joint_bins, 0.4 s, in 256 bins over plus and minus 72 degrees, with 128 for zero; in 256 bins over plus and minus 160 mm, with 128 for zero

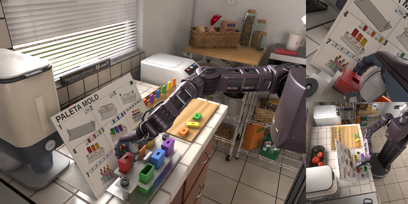R joints 89 -12 -101 60 56 -74 100, 580 175 102, 5 14 -99, 96 -27 1, 42, tips 13 12 104, 19 66 105, 6 66 105, -8 34 50, -18 33 46. Torso joints 725. Base. Camera 353 724 643, 22 -85 -48, -96 -27 3

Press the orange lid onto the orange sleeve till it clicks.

132 134 131 139 129 123 129 138 128 128 128 128 128 128 127 128 128 128 128 130 128 128 130 128 128 128 128
